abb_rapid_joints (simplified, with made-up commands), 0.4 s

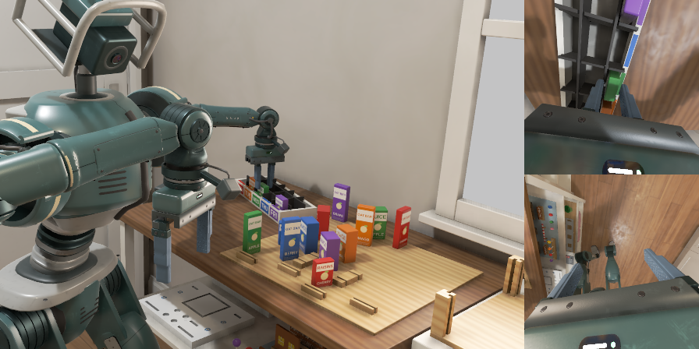R joints 111 54 -91 121 -71 98 -112, 364 -202 243, 0 0 -100, 0 -100 0, 110. L joints 103 123 -103 84 -97 87 -81, 122 703 71, 0 0 -100, -67 -75 0, 29. Torso joints 399. Base. Camera 798 -958 647, -36 88 -29, 92 39 4
T_ROB_R: MoveAbsJ [111.3,54.3,-90.9,120.7,-70.9,97.6,-112.4], v10, fine, tool0;
T_ROB_R: g_MoveTo 110.0;
T_ROB_L: MoveAbsJ [102.6,123.4,-102.6,83.6,-96.7,87.1,-80.6], v10, fine, tool0;
T_ROB_L: g_MoveTo 29.4;
Set_torso [398.8];
Set_base [0.0,0.0,0.0];

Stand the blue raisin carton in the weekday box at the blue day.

T_ROB_R: MoveAbsJ [111.6,54.1,-90.7,120.4,-70.4,98.0,-112.4], v10, fine, tool0;
T_ROB_L: MoveAbsJ [100.4,123.7,-94.7,92.4,-95.6,93.9,-67.0], v150, fine, tool0;
T_ROB_L: g_MoveTo 37.1;
Set_torso [395.4];
Set_base [-0.1,0.1,0.0];
